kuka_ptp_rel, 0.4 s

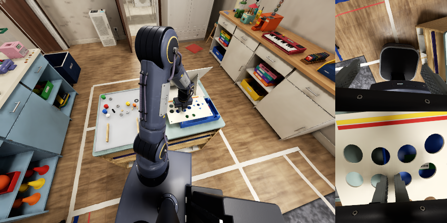R joints 111 10 -4 118 16 35 -56, -61 -509 119, 1 0 -100, -94 -35 -1, 11. L joints -23 17 2 86 -19 86 28, 425 131 377, 0 0 -100, 0 -100 0, 110. Torso joints 474. Base. Head -83 57. Camera -21 -71 755, 7 -55 -83, -99 -12 0

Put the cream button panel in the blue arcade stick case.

R: PTP_REL {A1 0.66, A2 6.05, A3 -8.14, A4 -9.69, A5 5.88, A6 6.18, A7 -10.93}
R: GRIP(0.3)
